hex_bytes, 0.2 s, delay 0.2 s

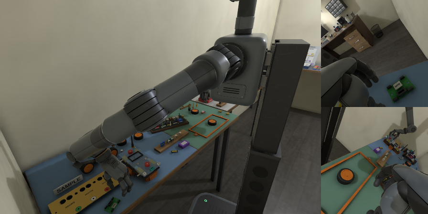R 315 510 1168, 0 100 -1, -59 0 -80, 31, tips 17 14 109, 27 79 110, 6 44 75, -13 40 67. L -190 586 497, 0 100 1, -91 -1 41, 47, tips 17 -15 124, 26 -78 125, 6 -78 124, -13 -40 67. Base. Camera 632, -1 42 91, 100 4 0

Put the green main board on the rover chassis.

800800800800800800AC6800800800800800800800800800800800800800800800800800800828800800800800800800800800800800800800800800800
